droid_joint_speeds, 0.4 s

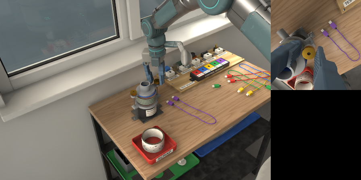R joints 7 59 70 -3 55 -133, 700 -92 149, -6 -4 -100, -79 -61 7, 31. Torso joints 258. Camera 25 460 783, 67 -42 -61, -58 -81 -8

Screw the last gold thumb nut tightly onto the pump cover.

[0.00, 0.00, 0.00, 0.00, 0.00, 0.01, 1.00, 0.000]
